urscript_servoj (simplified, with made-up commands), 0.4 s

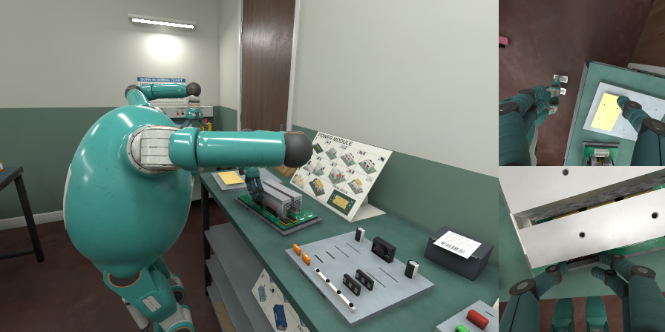R joints 95 48 -77 123 -101 84 9, 385 -59 67, 16 1 -99, -5 -100 -2, 36, tips 0 -27 146, 12 30 147, -12 21 145. L joints 109 123 -81 132 -66 94 42, 267 403 219, -1 0 -100, 99 15 -1, 105, tips 0 62 145, 12 -61 147, -12 -61 147. Torso joints 465. Base. Camera -19 -864 482, 41 86 -31, 91 -42 2
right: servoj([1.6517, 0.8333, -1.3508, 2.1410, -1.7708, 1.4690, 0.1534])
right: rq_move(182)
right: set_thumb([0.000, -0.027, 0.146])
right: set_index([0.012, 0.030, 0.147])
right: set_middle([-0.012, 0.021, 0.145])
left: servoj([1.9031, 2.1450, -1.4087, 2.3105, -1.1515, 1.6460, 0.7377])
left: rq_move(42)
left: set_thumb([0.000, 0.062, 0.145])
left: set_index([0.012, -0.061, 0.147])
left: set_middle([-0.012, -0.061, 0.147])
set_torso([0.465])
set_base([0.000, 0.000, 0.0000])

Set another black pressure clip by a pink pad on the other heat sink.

right: servoj([1.6342, 0.8225, -1.3640, 2.1262, -1.7954, 1.4573, 0.1500])
right: rq_move(213)
right: set_thumb([0.000, -0.020, 0.144])
right: set_index([0.012, 0.020, 0.145])
left: rq_move(41)
left: set_thumb([0.000, 0.061, 0.145])
